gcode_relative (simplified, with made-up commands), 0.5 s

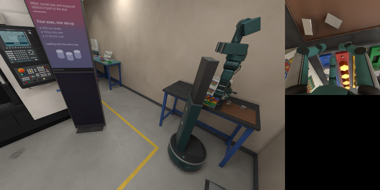R 329 304 83, 2 -2 -100, -95 -30 -1, 41, tips 0 -29 152, 25 14 153, -25 14 152. Base. Camera -509 -1096 775, -17 85 -50, 97 22 4

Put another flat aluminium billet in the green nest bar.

G91 G1 X76.8 Y15.7 Z-11.1 A0.6 B1.3 C-3.3 S40.6
